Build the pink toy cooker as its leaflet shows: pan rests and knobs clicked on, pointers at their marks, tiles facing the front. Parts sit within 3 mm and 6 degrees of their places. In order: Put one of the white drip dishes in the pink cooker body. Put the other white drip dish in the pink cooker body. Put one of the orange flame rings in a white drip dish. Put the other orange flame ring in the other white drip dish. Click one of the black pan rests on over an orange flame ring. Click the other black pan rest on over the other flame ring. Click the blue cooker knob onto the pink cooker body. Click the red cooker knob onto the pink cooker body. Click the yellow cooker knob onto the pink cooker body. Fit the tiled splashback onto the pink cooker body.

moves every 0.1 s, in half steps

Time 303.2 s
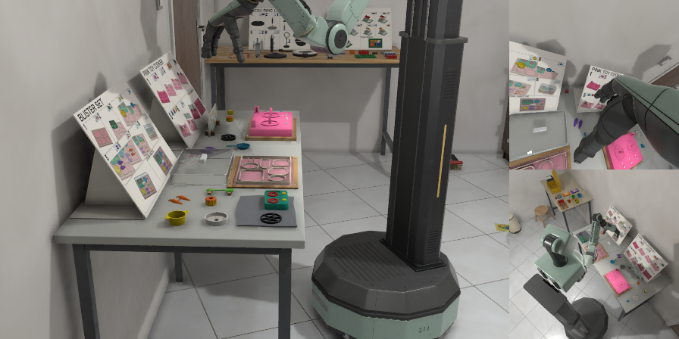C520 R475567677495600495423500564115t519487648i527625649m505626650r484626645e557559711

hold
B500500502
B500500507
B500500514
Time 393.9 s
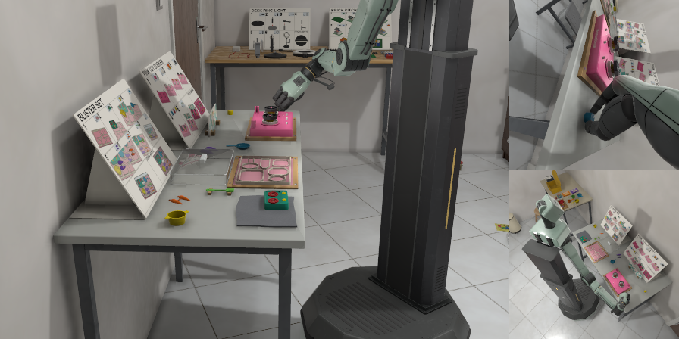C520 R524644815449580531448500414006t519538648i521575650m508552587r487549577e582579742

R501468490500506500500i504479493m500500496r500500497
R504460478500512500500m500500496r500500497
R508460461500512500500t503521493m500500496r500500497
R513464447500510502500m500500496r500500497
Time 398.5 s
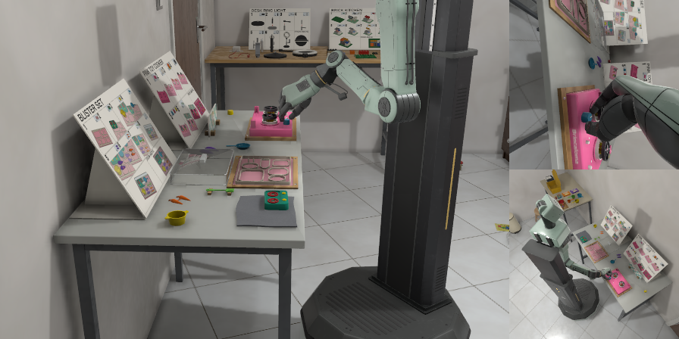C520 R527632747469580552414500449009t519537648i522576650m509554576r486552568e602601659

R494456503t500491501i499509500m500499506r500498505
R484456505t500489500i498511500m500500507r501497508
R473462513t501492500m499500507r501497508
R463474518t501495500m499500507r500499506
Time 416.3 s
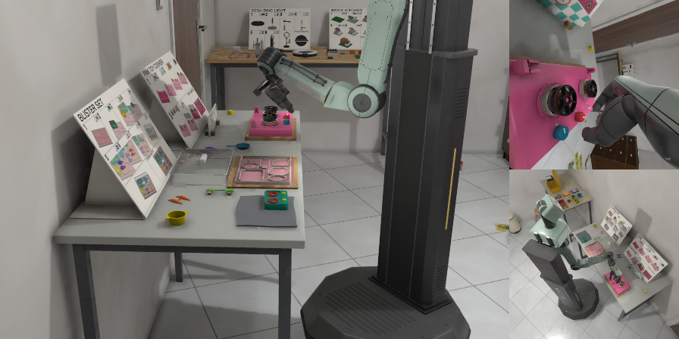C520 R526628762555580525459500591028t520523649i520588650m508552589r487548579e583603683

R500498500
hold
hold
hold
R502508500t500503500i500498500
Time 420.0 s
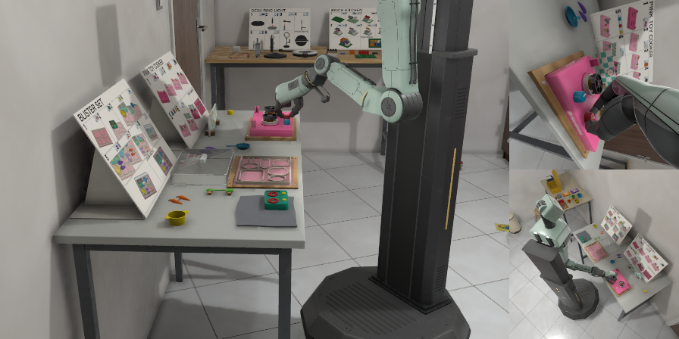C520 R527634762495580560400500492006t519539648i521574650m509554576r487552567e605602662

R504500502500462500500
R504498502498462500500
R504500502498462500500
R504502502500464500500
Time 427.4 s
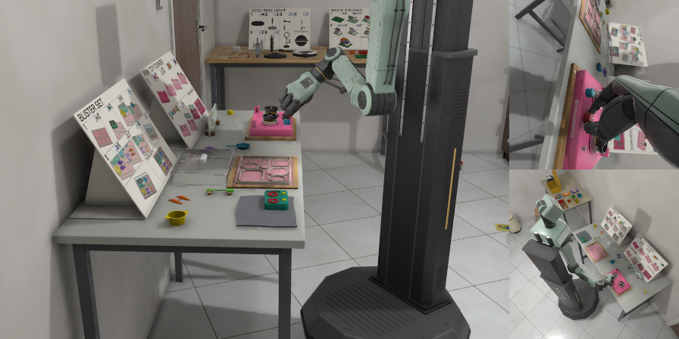C520 R528634762454580538436500423007t519536649i525571651m508553581r487549572e592603685

Rm500500497r500501497
Rt504523493i501476491m500500497r500501497
hold
Rm500501498r500501498
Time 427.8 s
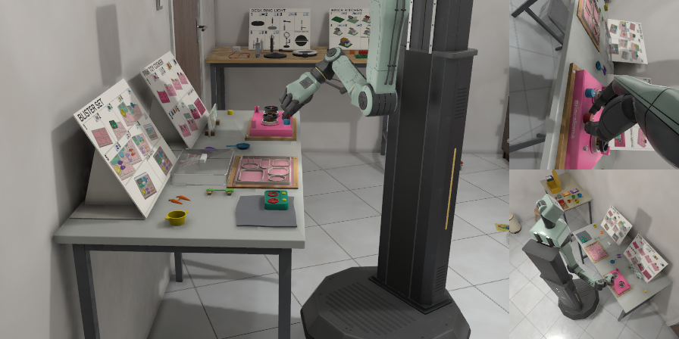C520 R528635762454580539435500424007t519536649i522571651m508553577r487550569e593603684

R502500502
Rt504518495i503482494r500501499
Rt501506498i501494498m500499500r500500501
Rt500499500i500500499m500499501
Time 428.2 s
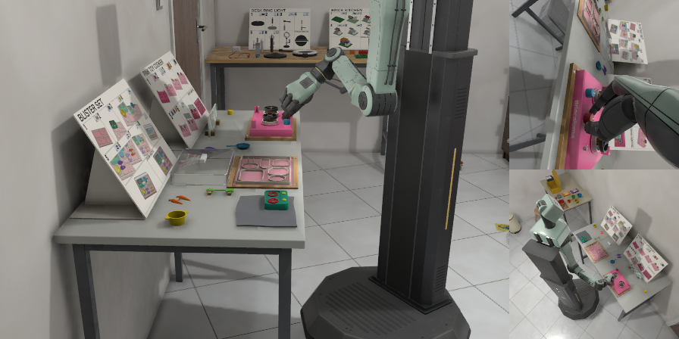C520 R528635762454580539435500424008t519535649i522573651m508554576r487551568e593603684

Ri499500500
Rt500499500i499500500
Rt500499500
Rt500497500i500501499
Rt500494500i500507499m500500502r500499503
Rt500492500i499512498m500497505r500499506
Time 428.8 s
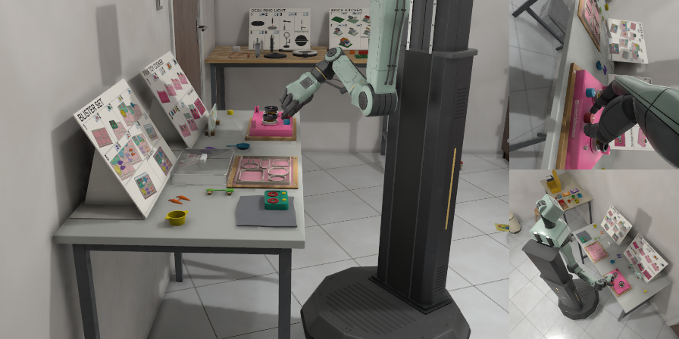C520 R528635762455580539435500424016t519530649i521578650m508553578r487550570e593603684

Rt500490500i498514499m500499508r500499507
Ri498509500m500500507r500499506
Rt500497500i499503501m500501507r500499505
R500496500t501500500m500501505
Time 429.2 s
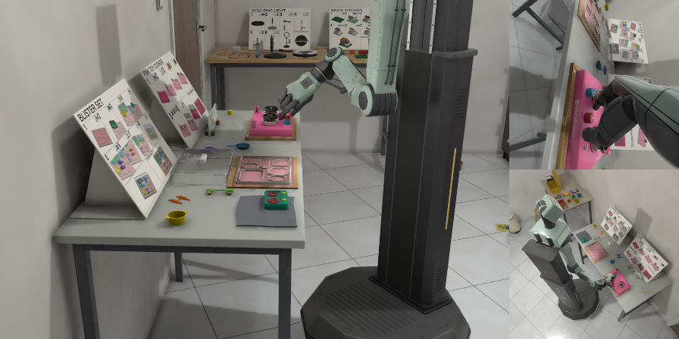C520 R528635762455580539435500424029t519523649i519589650m508552587r487549578e593603684

R500488500m500500503
R498476500r500500501
R486462501t500501500m500500501
R472454503
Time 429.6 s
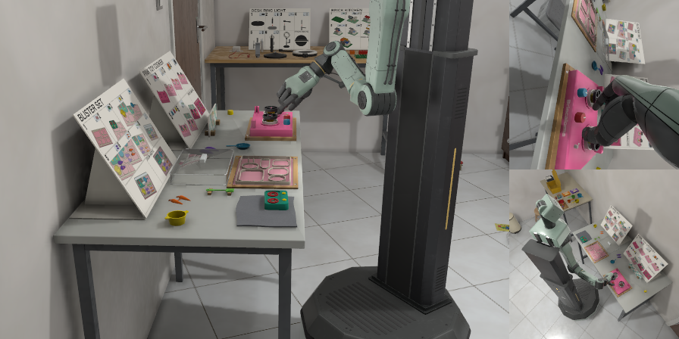C520 R526628762455580539435500424027t520524649i519589650m508552589r487549579e592603686

R458458506
R450466505
R458476504
R472486503
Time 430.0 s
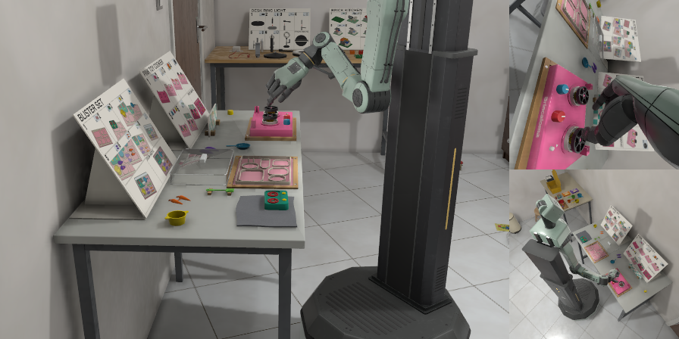C520 R517622763455580539435500424027t520524649i519589650m508552590r487549579e589602691

hold
R498498500
R500500500
hold
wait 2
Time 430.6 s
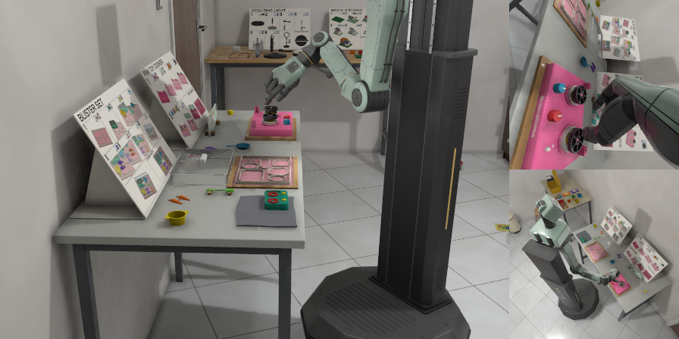C520 R516621763455580539435500424027t520524649i519589650m508552590r487549579e589602692

hold
R491502509500506500500t500497500i500502500
R482504522500514500500
R470508539500516500500
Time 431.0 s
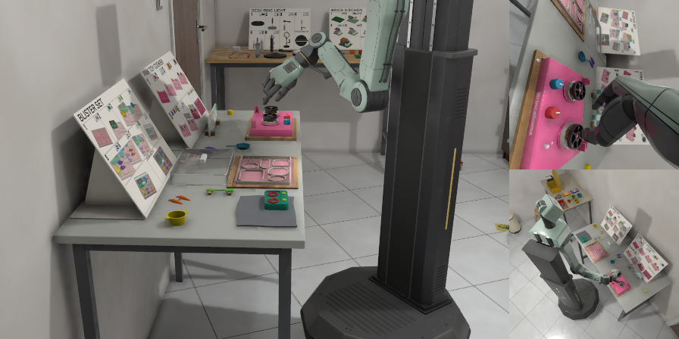C520 R513622767457580542430500429030t519522649i520590650m508552590r487549579e588602693

R459510552500516500500
R452510563502516500500
R446512569502516502500
R445512572500516502500
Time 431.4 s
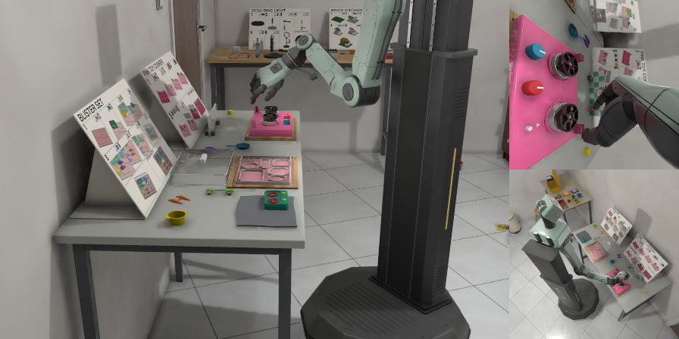C520 R502625781463580547422500438031t519521649i520591650m508552590r487549579e583600702

R447512571500516500500
R445512572502516500500
R445514572502516502500
R445514572502516502500
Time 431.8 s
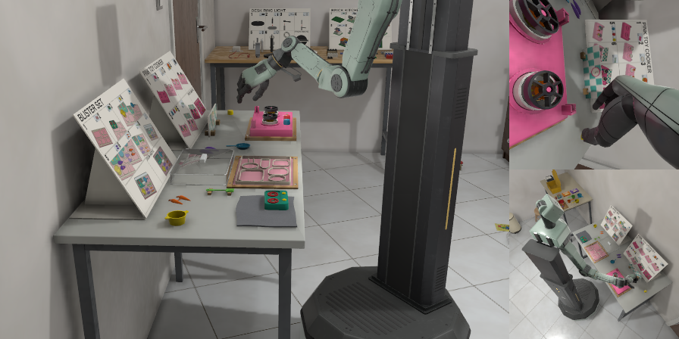C520 R491627796468580550416500446031t519521649i520591650m508552590r487549579e575595713

R445514572502516502500
R447514571502516502500
R448516569502516500500
R452516561502516500500
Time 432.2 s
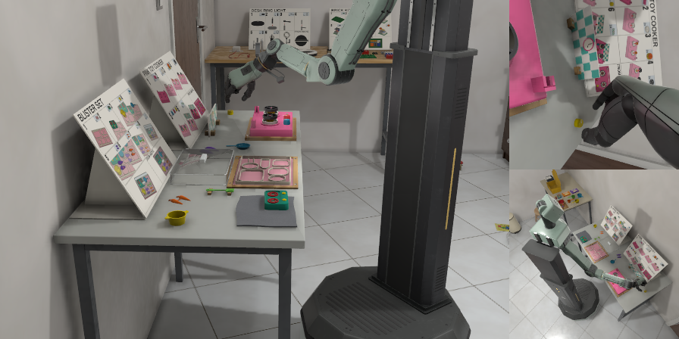C520 R478632814476580554409500458031t519521649i520591650m508552590r487549579e565587725

R459516552502516502500
R473516533502514502500
R485512515502510500500
R495508507500506500500
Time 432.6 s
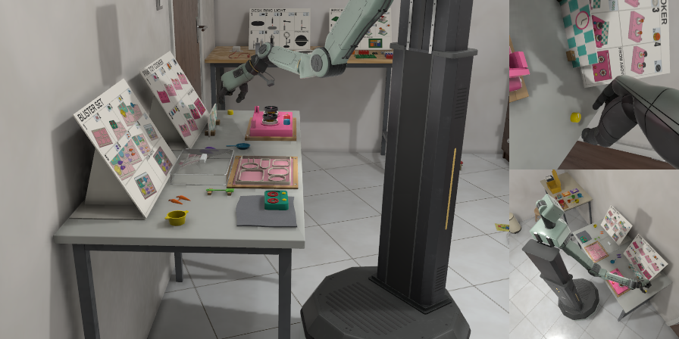C520 R473635820481580557406501467031t519521649i520591650m508552590r487549579e559582730

hold
hold
hold
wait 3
R500512500t500504500i500495500
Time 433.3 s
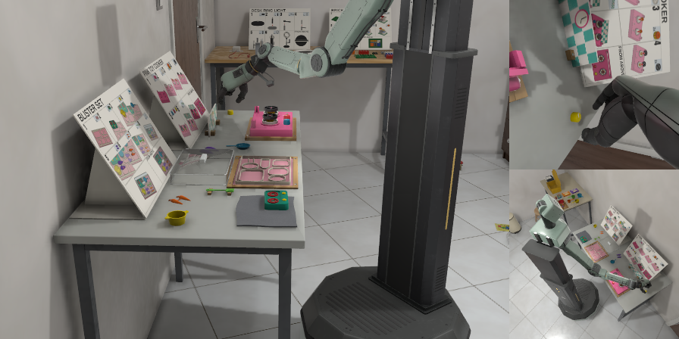C520 R473635820481580557405500468031t519521649i520591650m508552590r487549579e559581730

R500524500t500506500i500494500
R500526500i500494500
R502526500t500504500i501493500
R502524500t500504500i501493500
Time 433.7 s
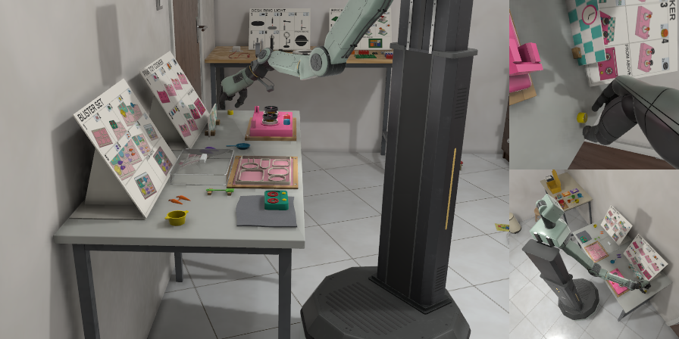C520 R473641820481580557405500468022t520527649i520584650m508552590r487549579e559581731

R500522500t500504500i501493500
R500516500t500504500i500493500
R500508500t500504500i500494500
Rt500504500i501493500
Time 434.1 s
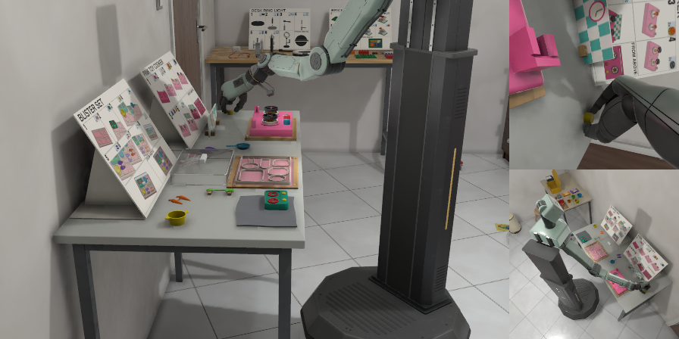C520 R473645821481580557405500468013t520531649i521576651m508552590r487549579e559580732

Rt500505500i501493500
Rt500505500i501493500
Rt500505499i501494498m500500499
Rt501514496i502486494m500500497r500500497
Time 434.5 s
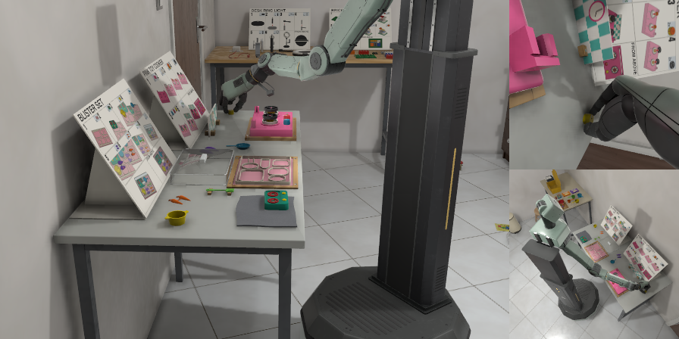C520 R473644821481580557405500468009t520533649i521572651m508552590r487549579e559580732

Rt502522493i504479491m500499496r500500496
Rt502523492i504478491m500500496
R500492500t502524492i504477491m500500496r500500497
R502482498500502500500m500500496r500500497
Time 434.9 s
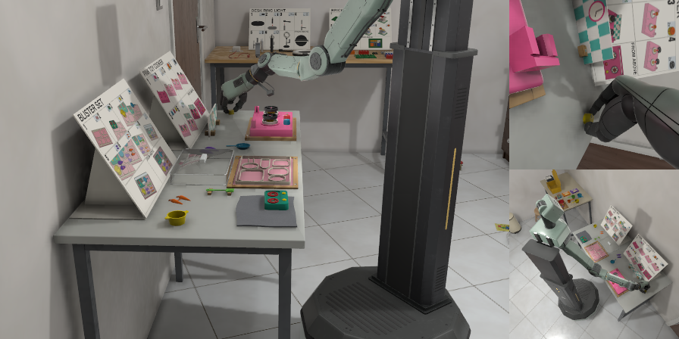C520 R473644821481580557405500468007t519535648i523571650m508552585r487549575e559580731

R511466491500510500500t503522493m500500496r500500497
R520456482500518500500m500500496r500501497
R528458473500526500500m500500496r500501497
R533462467502532500500
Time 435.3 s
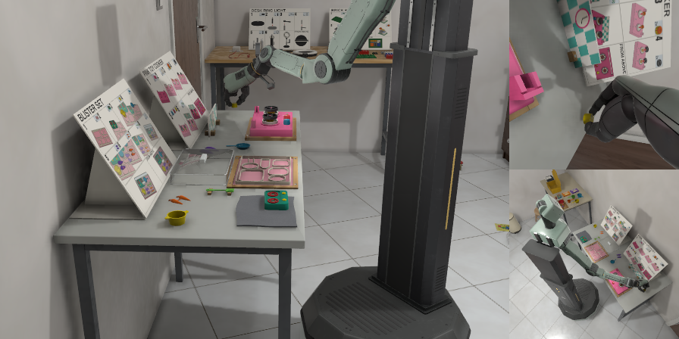C520 R478635817488580559402500480007t519535648i523571650m508552580r487550571e563587723

R537468464502536500500t504522493m500501497r500501497
R539470464500536500500
R541472464500536500500
R543476464500536498500m500501498r500501498
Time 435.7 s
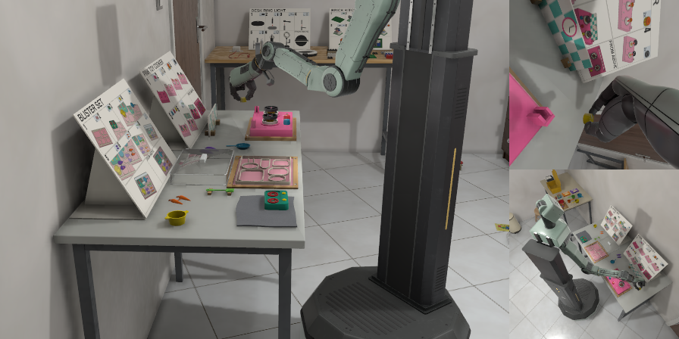C520 R487628809504580560400499507007t520535648i523571650m508553577r487550569e568594711

R543478464500536498500
R543478464500536498500
R543480464500536498500
R543482464500536498500
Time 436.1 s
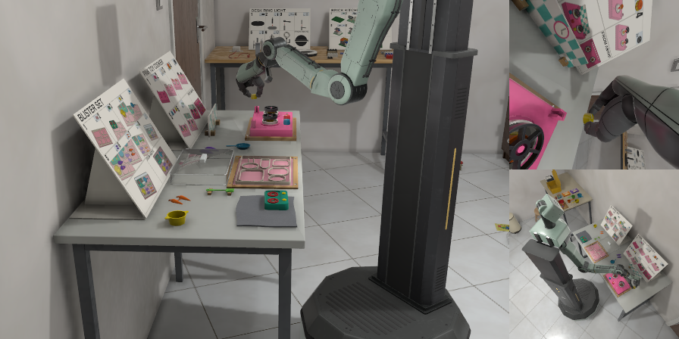C520 R497624801520580556406500533008t520535648i523571650m508554575r487551567e572598702

R545486464500538498500t504523493
R545486462500538498500
R545488462502536498500
R545492464500536498500
